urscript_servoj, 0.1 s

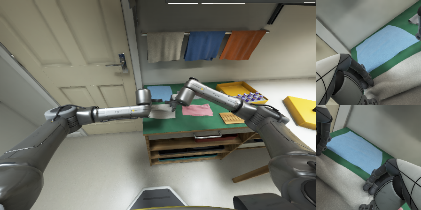R joints 49 47 -48 105 -145 77 -117, 637 -140 17, 5 6 -100, 100 -4 4, 28, tips 15 27 134, 25 71 135, 7 72 135, -11 72 131. L joints 60 33 -74 107 25 -83 90, 655 21 17, 5 -3 -100, -100 -3 -5, 28, tips 15 -28 134, 25 -71 135, 7 -74 135, -11 -72 131. Torso joints 663. Base. Head -4 45. Camera 136 -6 563, 70 -4 -71, -6 -100 0
servoj([0.8592, 0.8197, -0.8361, 1.8367, -2.5270, 1.3424, -2.0463]) # right
rq_move(186) # right
set_thumb([0.015, 0.027, 0.134]) # right
set_index([0.025, 0.071, 0.135]) # right
set_middle([0.007, 0.072, 0.135]) # right
set_ring([-0.011, 0.072, 0.131]) # right
servoj([1.0438, 0.5768, -1.2989, 1.8605, 0.4443, -1.4451, 1.5688]) # left
rq_move(186) # left
set_thumb([0.015, -0.028, 0.134]) # left
set_index([0.025, -0.071, 0.135]) # left
set_middle([0.007, -0.074, 0.135]) # left
set_ring([-0.011, -0.072, 0.131]) # left
set_torso([0.663])
set_base([0.000, 0.000, 0.0000])
set_head([-0.0641, 0.7923])

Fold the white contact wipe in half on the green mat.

servoj([0.8539, 0.8223, -0.8388, 1.8480, -2.5351, 1.3438, -2.0383]) # right
rq_move(154) # right
set_thumb([0.013, 0.017, 0.134]) # right
set_index([0.025, 0.076, 0.135]) # right
set_middle([0.007, 0.077, 0.135]) # right
set_ring([-0.011, 0.077, 0.131]) # right
servoj([1.0362, 0.5777, -1.3041, 1.8725, 0.4270, -1.4510, 1.5782]) # left
rq_move(148) # left
set_thumb([0.013, -0.017, 0.134]) # left
set_index([0.025, -0.076, 0.135]) # left
set_middle([0.007, -0.081, 0.135]) # left
set_ring([-0.011, -0.077, 0.131]) # left
